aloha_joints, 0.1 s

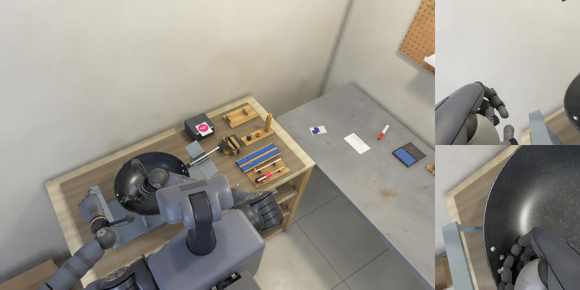R joints 34 11 -48 99 35 -74 116, 518 101 178, -3 89 -46, 64 -33 -69, 0, tips 18 36 106, 20 50 108, 6 44 68, -10 42 60, -22 40 55. L joints 39 59 -68 133 -20 -68 85, 525 199 254, 64 -1 -77, -77 1 -64, 4, tips 18 -33 106, 18 -61 107, 7 -43 74, -10 -40 66, -21 -39 60. Torso joints 771. Base. Camera -292 187 1478, 52 -34 -78, -54 -84 2
[0.675, 1.031, -1.183, 2.316, -0.345, -1.194, 1.489, 0.04, 0.018, -0.033, 0.106, 0.018, -0.061, 0.107, 0.007, -0.043, 0.074, -0.010, -0.040, 0.066, -0.021, -0.039, 0.060, 0.595, 0.188, -0.835, 1.721, 0.608, -1.289, 2.017, 0.00, 0.018, 0.036, 0.106, 0.020, 0.050, 0.108, 0.006, 0.044, 0.068, -0.010, 0.042, 0.060, -0.022, 0.040, 0.055, 0.771, 0.000, 0.000, 0.000]

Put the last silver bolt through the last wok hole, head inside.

[0.675, 1.032, -1.183, 2.315, -0.345, -1.193, 1.489, 0.04, 0.018, -0.033, 0.106, 0.018, -0.061, 0.107, 0.007, -0.043, 0.073, -0.010, -0.040, 0.065, -0.021, -0.039, 0.060, 0.597, 0.185, -0.836, 1.717, 0.607, -1.288, 2.018, 0.00, 0.018, 0.039, 0.105, 0.020, 0.047, 0.106, 0.006, 0.044, 0.068, -0.010, 0.042, 0.060, -0.021, 0.040, 0.055, 0.771, 0.000, 0.000, 0.000]
